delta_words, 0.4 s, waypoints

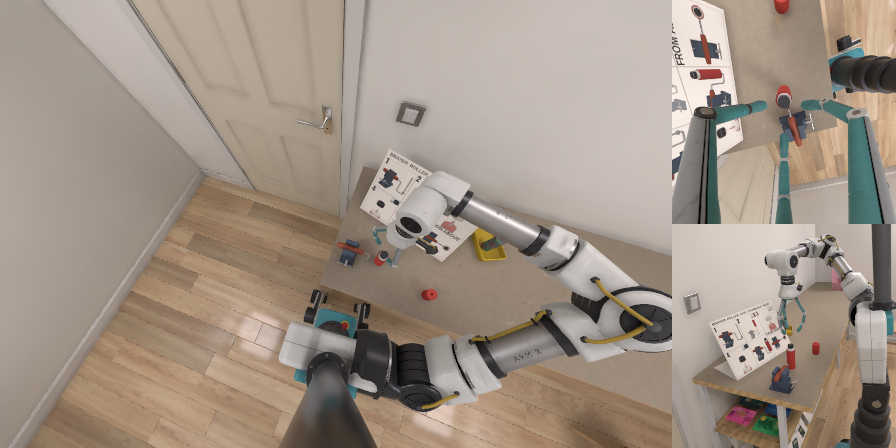R 171 712 191, 0 100 0, -92 0 -40, 60, tips 0 -36 199, 31 18 199, -31 18 200. Base. Camera 944, 0 93 36, 100 0 0

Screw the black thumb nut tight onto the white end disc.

R up 10 tipaway 0 close 1t500500501i500500500m501501500 B500500500
